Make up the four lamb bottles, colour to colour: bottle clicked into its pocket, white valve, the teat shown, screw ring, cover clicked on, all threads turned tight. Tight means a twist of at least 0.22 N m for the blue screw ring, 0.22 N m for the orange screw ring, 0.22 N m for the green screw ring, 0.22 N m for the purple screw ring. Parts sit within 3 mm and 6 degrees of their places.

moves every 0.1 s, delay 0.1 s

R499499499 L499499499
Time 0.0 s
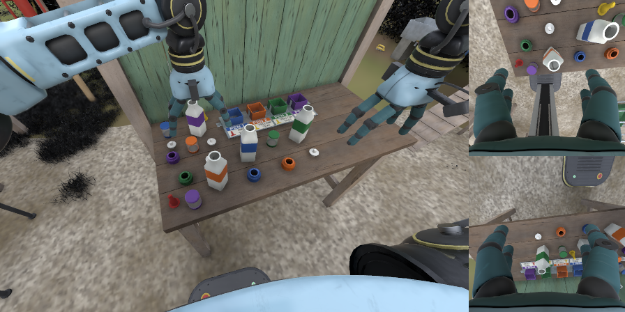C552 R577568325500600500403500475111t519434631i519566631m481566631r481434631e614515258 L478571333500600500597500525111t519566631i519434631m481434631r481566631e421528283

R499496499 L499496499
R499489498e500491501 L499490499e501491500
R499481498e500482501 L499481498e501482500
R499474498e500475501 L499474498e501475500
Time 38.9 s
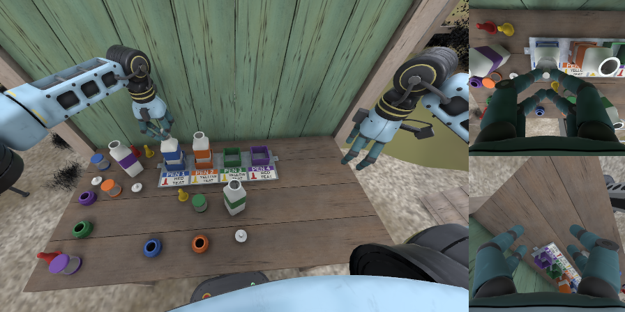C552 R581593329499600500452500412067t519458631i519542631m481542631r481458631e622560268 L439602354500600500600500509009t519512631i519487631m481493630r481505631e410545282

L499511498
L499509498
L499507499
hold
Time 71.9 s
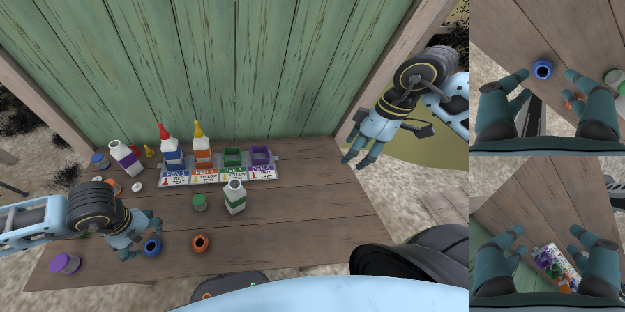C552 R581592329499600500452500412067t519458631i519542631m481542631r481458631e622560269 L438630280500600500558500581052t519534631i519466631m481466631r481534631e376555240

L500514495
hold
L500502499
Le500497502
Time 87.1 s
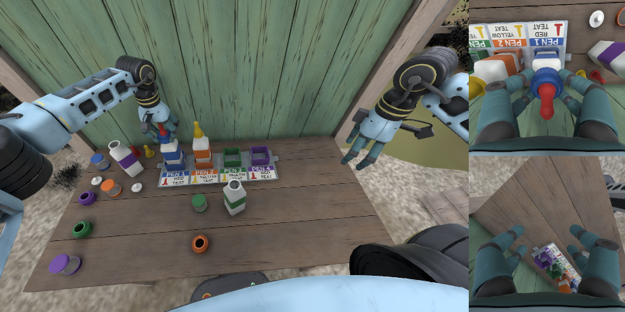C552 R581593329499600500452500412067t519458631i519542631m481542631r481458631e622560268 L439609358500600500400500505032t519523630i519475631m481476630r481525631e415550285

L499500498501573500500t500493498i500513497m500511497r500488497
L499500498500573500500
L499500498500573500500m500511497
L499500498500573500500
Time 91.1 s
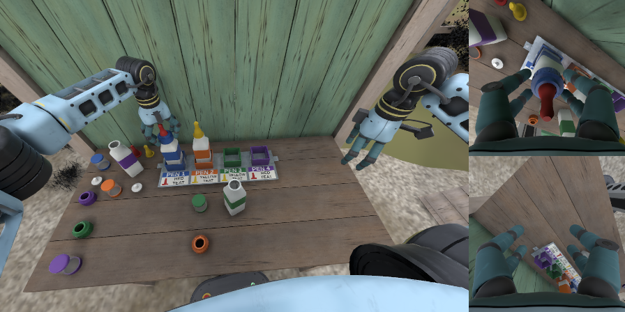C552 R581593329499600500452500412067t519458631i519542631m481542631r481458631e622560268 L439609358500600500574500567046t518531631i519469631m481469631r481531631e414551285

L499500499500427500500
L499499499500427500500
L500499499500427500500
L500499498500427500500
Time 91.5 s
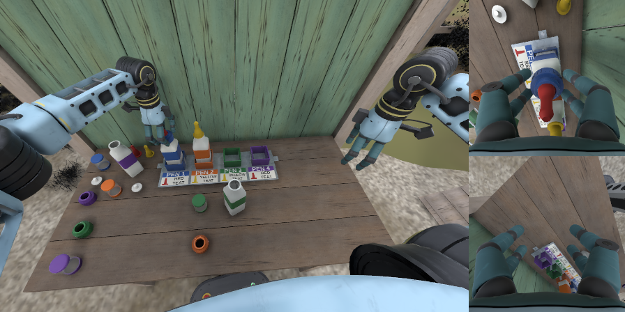C552 R581593329499600500452500412067t519458631i519542631m481542631r481458631e622560268 L439609358500600500498500600046t518531631i519469631m481469631r481531631e415551285

L500500498500427499500
L499500498500427499500
L499500498500427499500
L499499498500428500500
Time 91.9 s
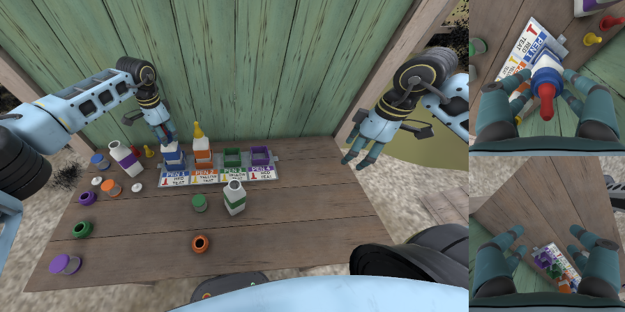C552 R581593329499600500452500412067t519458631i519542631m481542631r481458631e622560268 L439609358500600500423500564046t518531631i519469631m481469631r481531631e414551285

L499499499500428500500
L499499499500431500500
L499500499500450500500
L499500498
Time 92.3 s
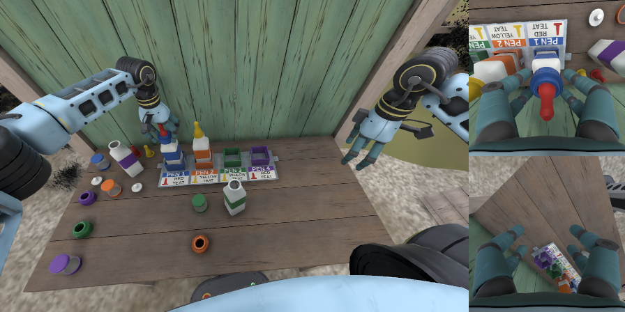C552 R581593329499600500452500412067t519458631i519542631m481542631r481458631e622560268 L439609358500600500401500487046t518531631i519469631m481469631r481531631e414550285

hold
hold
hold
L499499499500500499500
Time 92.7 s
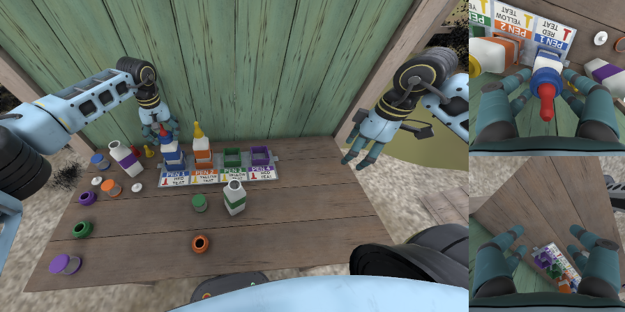C552 R581593329499600500452500412067t519458631i519542631m481542631r481458631e622560268 L439609358500600500407500464046t518531631i519469631m481469631r481531631e414550285

hold
hold
L500499498500500500500
L500500498t500489500i500510500m500505500r500490501
hold
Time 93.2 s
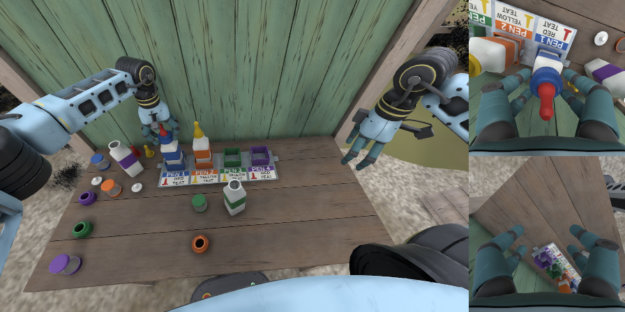C552 R581593329499600500452500412067t519458631i519542631m481542631r481458631e622560268 L439609358501600500407501464046t518531631i519469631m481469631r481531631e414550285

Lt500495500i500505500m500506500r500495500
Li500499500m500506500r500500499
Lm500506500
Lt500494498i500509498m500507498r500491498
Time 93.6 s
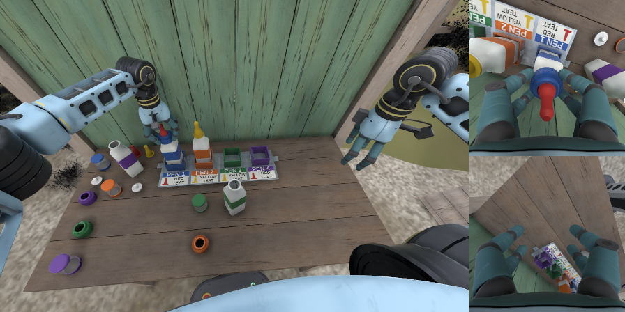C552 R581593329499600500452500412067t519458631i519542631m481542631r481458631e622560268 L439609358500600500407500464035t518525632i519473631m481475632r481526631e414551285

L499500498500513500500t500489497i500515496m500512496r500484496
L499500498500535500500t500489497i500516496m500513496r500483496
L499500498500556500500m500513496
L500500499500567500500t500490497i500516495m500514495
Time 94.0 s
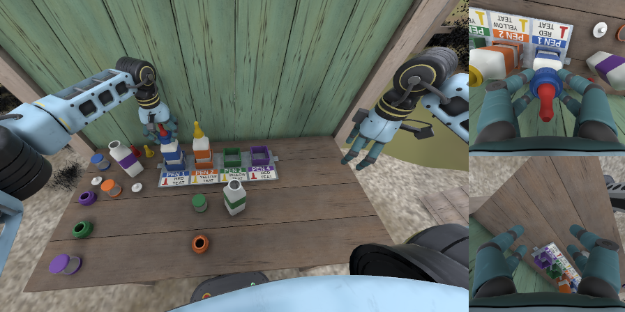C552 R581593329499600500452500412067t519458631i519542631m481542631r481458631e622560268 L439609358500600500401500486031t519522631i519475631m481476631r481523631e414551285

L500500498501571500500t500489497i500518495m500516495r500483495
L500500498501573500500t500488497i500520494m500518494r500481494
L499500498501573500500t500487496i500521493m500519494r500480493
L499500498500573500500i500520493
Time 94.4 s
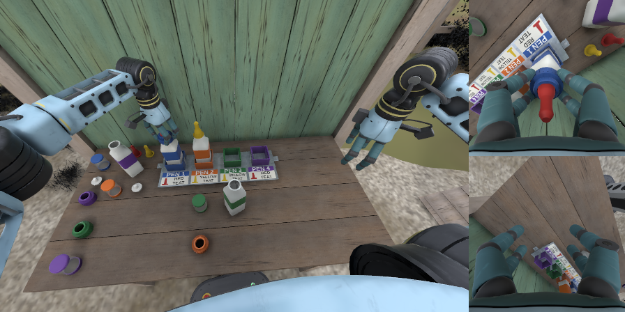C552 R581593329499600500452500412067t519458631i519542631m481542631r481458631e622560268 L439609358500600500422500563030t519522631i519476631m481476631r481523631e414551285

L499500498500573500500
L499500498500573500500
L499500498501573500500
L499500498501573500500
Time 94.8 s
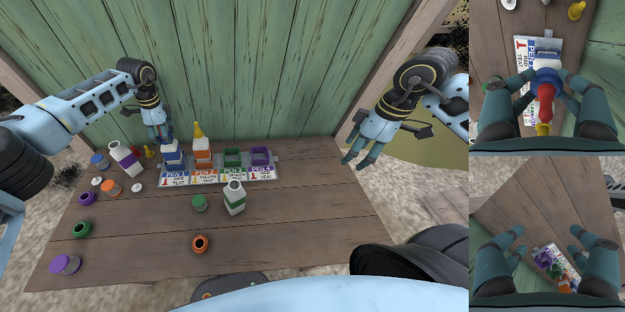C552 R581593329499600500452500412067t519458631i519542631m481542631r481458631e622560268 L439609358501600500496500600029t519522631i519476631m481477631r481523631e414551285

L499500498501573500500
L499500498500573500500
L499500498500573500500
L499500498501573500500
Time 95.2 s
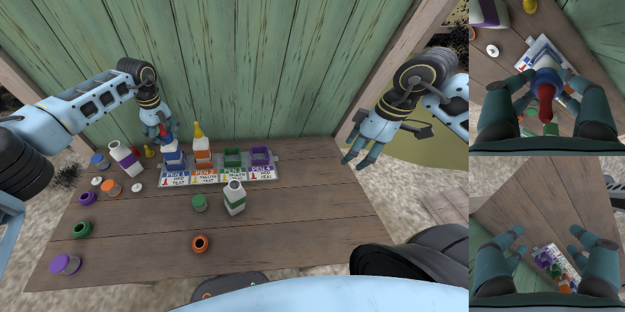C552 R581593329499600500452500412067t519458631i519542631m481542631r481458631e622560268 L439610358500600500572500569029t519522631i519476631m481477631r481523631e414551285

L499500498501573500500
L498500498501573500500
L498500498500573500500
L499500499500573500500
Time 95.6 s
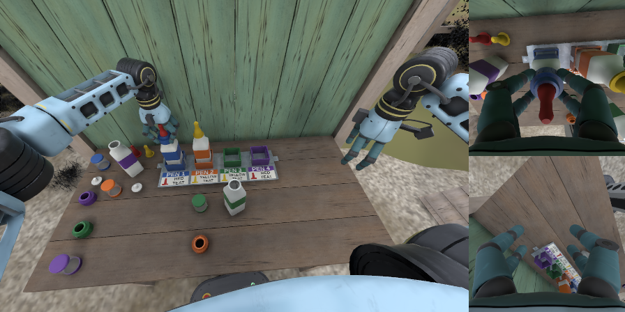C552 R581593329499600500452500412067t519458631i519542631m481542631r481458631e622560268 L439610358500600500600500491029t520522631i519476631m481477631r481523631e414552285

L499500499500573500500
L499500499500574500500
L499500499500562500500t497488496i501520493m501516494r501480493
L500500499500540500500
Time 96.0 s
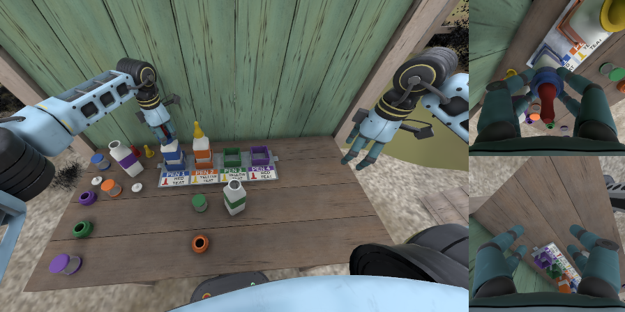C552 R581593329499600500452500412067t519458631i519542631m481542631r481458631e622560268 L439610358500600500562500421028t522521630i519476631m481479631r481522631e415552285

Li501520493m501514494r501480493
Li502520493m502514494r502480493
Li502520493m502514495r502480493
Li502520493m502514495r502480493
L500499498t497491497i502515495m502511496r502485495
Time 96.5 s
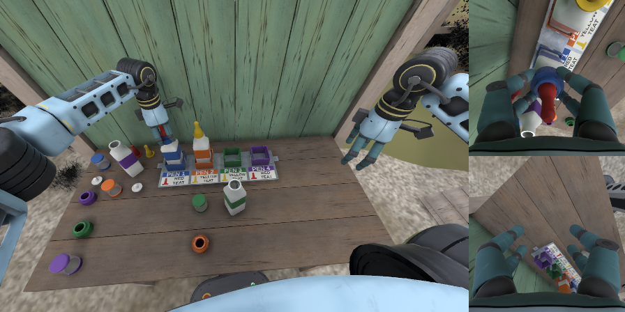C552 R581593329499600500452500412067t519458631i519542631m481542631r481458631e622560268 L439610358500600500544500410028t522520630i519476631m481480630r481523631e415552285

Lt499497499i501505499m501504499r501495499
L500498498t500501500i500499500m500499500r500501500
Lt499504500i500497500m500497500r500503500
L501496499t499506500i500496500m500494500r500505500
L500488498t498513500i500489500m500488500r500511500
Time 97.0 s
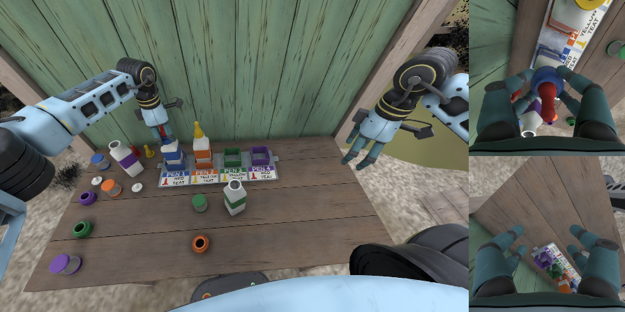C552 R581593329499600500452500412067t519458631i519542631m481542631r481458631e622560268 L439610358500600500542500409032t524522630i519474631m481477631r481525631e415552285

L500477498t496512500i500493500m500488500r500511500
L499464498t497507500m500492500r500506500
L498454498t497502500m500498500r500501500
L499452497
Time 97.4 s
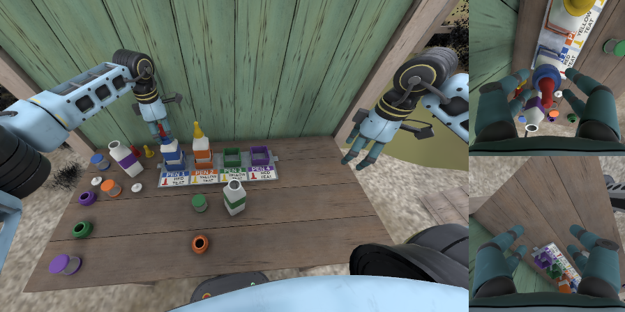C552 R581593329499600500452500412067t519458631i519542631m481542631r481458631e622560268 L439603358500600500540500408052t520535630i519466631m481466631r481535631e414549285

L501457494500499500500
L505469486500496500500
L509481476500491500500
L514497462500481500500e471496484
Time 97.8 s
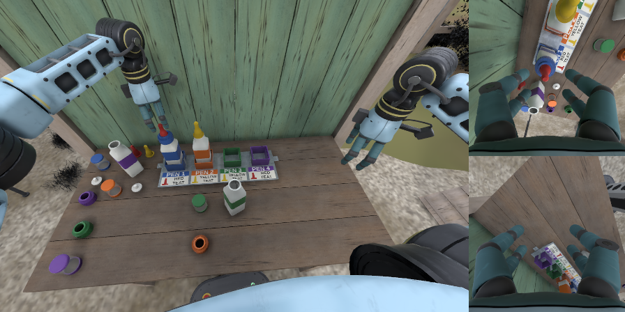C552 R581593329499600500452500412067t519458631i519542631m481542631r481458631e622560268 L439589356500600500541500409052t519535630i519466631m481466631r481534631e414542284

L519509450500471500500
L523519441499460499500
L526525436499453499500
L527528434499449499500
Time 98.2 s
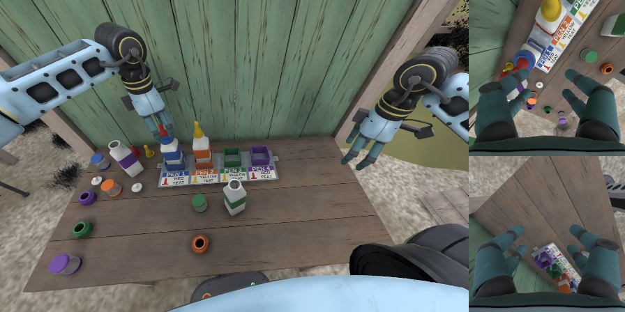C552 R581593329499600500452500412067t519458631i519542631m481542631r481458631e622560268 L446590342499600501565501424052t519535630i519466631m481466631r481534631e403542278

L528529433499448499500
L528529432499448499500
L528529432499448499500
L527530432499447498500
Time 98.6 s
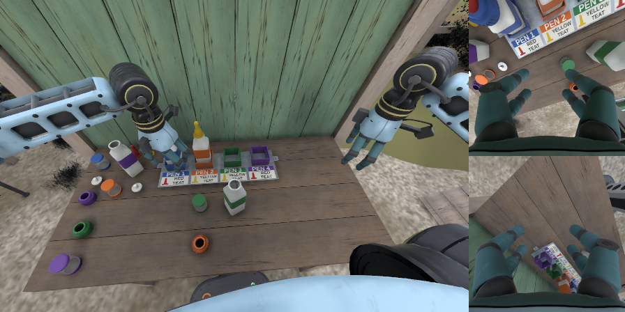C552 R581593329499600500452500412067t519458631i519542631m481542631r481458631e622560268 L455599321499600501596501474052t519535630i519466631m481466631r481534631e396545273

L527531434499447498500e498508498
L527534435498447498500e501512502
L526538438498448499500
L523542445499453499500
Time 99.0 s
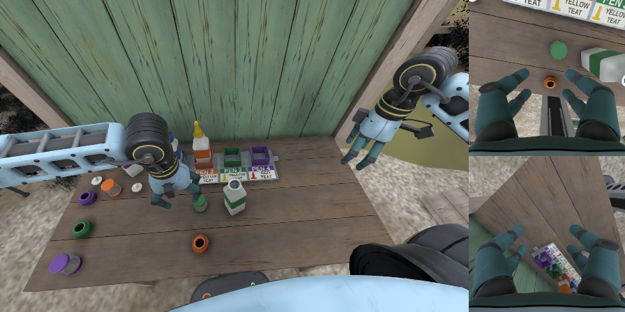C552 R581593329499600500452500412067t519458631i519542631m481542631r481458631e622560268 L465610300500600501594500534052t519535630i519466631m481466631r481534631e394548271

L518546454499459499500
L513546467499470499500
L508543479499480499500
L504536489
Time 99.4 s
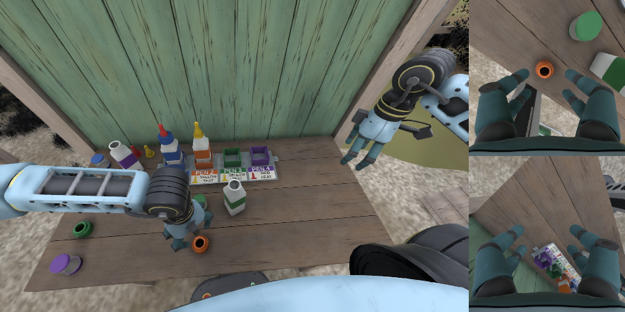C552 R581593329499600500452500412067t519458631i519542631m481542631r481458631e622560268 L472625284500600500567500574052t519535630i519466631m481466631r481534631e397557274

L501527494500495500500
L500516497
hold
hold
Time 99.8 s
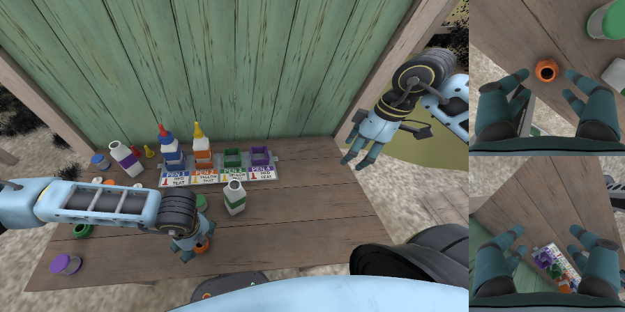C552 R581593329499600500452500412067t519458631i519542631m481542631r481458631e622560268 L473635281500600500560500580052t519535630i519466631m481466631r481534631e399563274

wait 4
L500500500
hold
hold
hold
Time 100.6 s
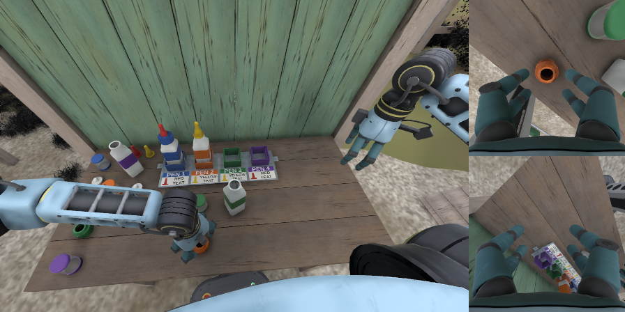C552 R581593329499600500452500412067t519458631i519542631m481542631r481458631e622560268 L473636282500600500560500580052t519535630i519466631m481466631r481534631e399564274

L499507499
L499516499
L499524499
L500528498e504511501
